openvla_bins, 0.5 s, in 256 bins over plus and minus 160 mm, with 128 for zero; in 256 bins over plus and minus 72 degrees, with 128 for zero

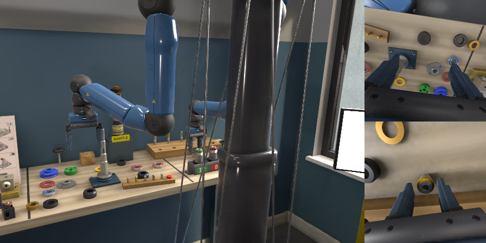R 68 145 1524, -2 97 24, -88 10 -47, 44. L -362 88 1071, -2 97 24, -90 8 -42, 94. Base. Camera 548, 2 -97 -24

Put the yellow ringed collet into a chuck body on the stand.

128 135 130 128 128 128 12 128 128 128 128 128 128 255 128 128 128
